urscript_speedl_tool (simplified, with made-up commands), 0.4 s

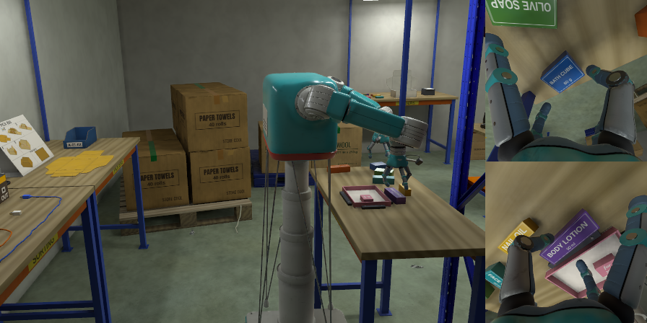R 613 592 1740, 0 100 -1, -100 0 -8, 52, tips 0 -33 123, 96 0 108, 0 33 123, -96 0 108. L 668 587 2174, -4 99 11, -95 0 -32, 79, tips 0 47 123, 96 0 108, 0 -46 123, -92 0 112. Base. Camera 660, -1 27 96, 100 3 0

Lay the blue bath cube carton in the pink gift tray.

right: speedl(in_tool([-0.001, 0.003, 0.046, 0.00, 0.00, -0.02]), a=5)
right: rq_move(150)
right: set_thumb([0.000, 0.000, 0.000])
right: set_index([0.000, 0.000, 0.000])
right: set_middle([0.000, 0.000, 0.000])
right: set_ring([0.000, 0.000, 0.000])
left: speedl(in_tool([0.000, 0.000, 0.000, 0.00, 0.00, 0.00]), a=5)
left: rq_move(94)
left: set_thumb([0.000, 0.000, 0.000])
left: set_index([0.000, 0.000, 0.000])
left: set_middle([0.000, 0.000, 0.000])
left: set_ring([0.000, 0.000, 0.000])
set_base([0.000, 0.000, 0.000])
